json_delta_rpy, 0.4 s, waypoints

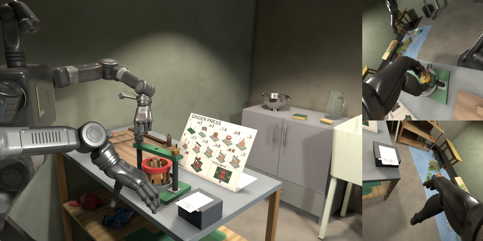R 402 -404 990, 0 0 -100, 99 -17 0, 96, tips 15 -12 123, 21 106 124, 4 106 125, -13 107 122, -28 104 102. L 417 88 1005, 0 -1 -100, 13 99 -1, 22, tips 15 -28 124, 23 -68 126, 4 -62 124, -10 -43 56, -22 -42 51. Base. Camera 435 -1117 1434, 13 95 -28, 99 -13 1

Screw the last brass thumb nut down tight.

{"right": {"position": {"x": -0.5, "y": -0.4, "z": 0.0}, "rotation": {"roll": 0.1, "pitch": 0.0, "yaw": 0.0}, "thumb": {"thumb_x": -0.1, "thumb_y": 0.0, "thumb_z": 0.0}}, "left": {"position": {"x": -2.6, "y": -1.1, "z": 1.1}, "rotation": {"roll": 0.7, "pitch": 0.0, "yaw": -1.0}, "grip": 0.25, "thumb": {"thumb_x": 11.1, "thumb_y": 1.7, "thumb_z": 0.3}, "index": {"index_x": 0.0, "index_y": -1.0, "index_z": 0.0}, "middle": {"middle_x": 0.0, "middle_y": -1.0, "middle_z": 0.0}, "ring": {"ring_x": 0.0, "ring_y": 1.0, "ring_z": 0.0}, "little": {"little_x": 0.3, "little_y": 0.0, "little_z": -0.1}}, "base": {"forward": -0.1, "left": -0.1, "turn_left": 0.0}}
